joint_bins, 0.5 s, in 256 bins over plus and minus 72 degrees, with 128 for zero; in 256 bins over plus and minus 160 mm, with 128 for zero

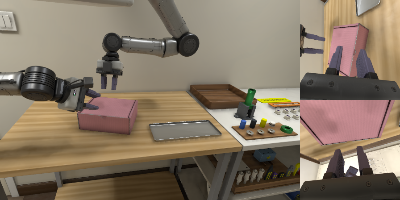R joints -19 45 -54 141 26 -86 112, 67 -141 979, -23 25 -94, -72 -69 -1, 30. L joints 22 29 -128 125 -41 -45 -12, -21 -30 976, 2 -85 -53, -45 46 -76, 33. Torso joints 648. Base. Camera -543 204 1239, 66 -63 -41, -67 -74 5

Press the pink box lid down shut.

128 128 128 128 128 128 128 251 128 128 128 129 128 128 128 255 128 128 128 128
